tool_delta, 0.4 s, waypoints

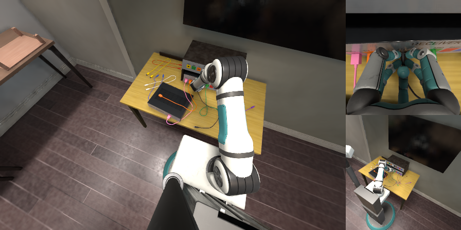R 227 822 677, 25 74 62, 32 54 -77, 20, tips 0 -22 147, 21 -7 146, 7 8 144, 12 -17 93, -11 -3 145. Base. Camera 1637, 0 91 42, 100 0 0

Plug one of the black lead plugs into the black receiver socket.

R503496505500500500496t500500500i500500500m489489490r500500501l515506490 B500500500
